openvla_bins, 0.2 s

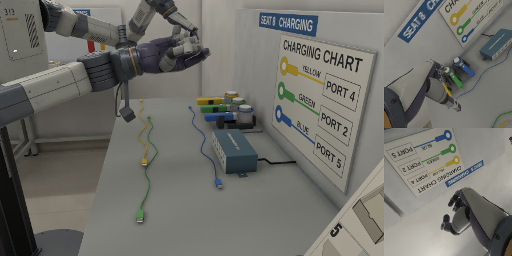R 27 -161 606, 82 -24 -52, 50 -13 86, 13, tips 17 27 106, 18 67 108, 6 44 74, -10 40 66, -22 39 60. L -21 -278 1102, 0 93 37, -99 -4 10, 72, tips 15 12 123, 15 -106 124, 6 -44 74, -10 -40 66, -21 -39 60. Base. Camera 435, -1 -93 -38

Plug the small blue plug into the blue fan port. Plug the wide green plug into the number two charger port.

120 186 127 200 139 175 36 128 128 128 128 128 128 128 128 128 128 128 128 128 128 128 128 128 128 128 128 128 191 128 128 128 128 128 128 128 128 128 128 128 128 128 128 128 128 128 128
